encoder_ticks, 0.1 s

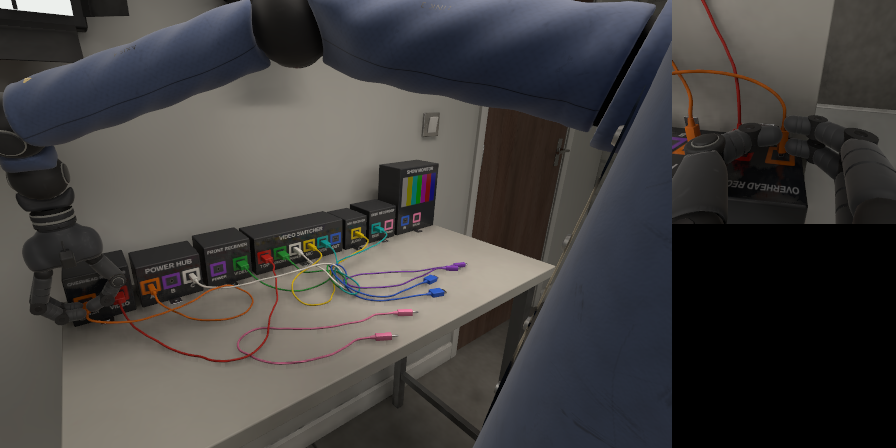R joints 106 -17 -122 60 -67 28 78, 835 286 42, 3 -5 -100, -1 100 -5, 2, tips 0 -14 159, 15 9 160, -15 12 161. Torso joints 659. Base. Camera 82 250 423, 77 -55 -33, -58 -81 0
3252,1856,658,2735,1283,2372,2937,2,0,-14,159,15,9,160,-15,12,161,659,0,0,2048

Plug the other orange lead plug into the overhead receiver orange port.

3251,1855,654,2727,1285,2368,2933,0,0,10,142,15,-9,148,-15,-9,147,659,0,0,2048
